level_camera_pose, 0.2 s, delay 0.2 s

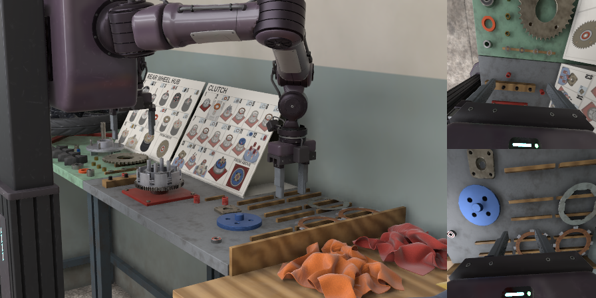R 160 428 1519, -1 100 0, 84 0 55, 56. L -274 373 1969, 0 100 0, 84 0 55, 110. Base. Camera 508, 0 21 98, 100 0 0
R540607630499600500584500555056 L432593742500600500584500555110 B500500500

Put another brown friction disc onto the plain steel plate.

R556612619500600500584500555056 L432593742500600500583500555110
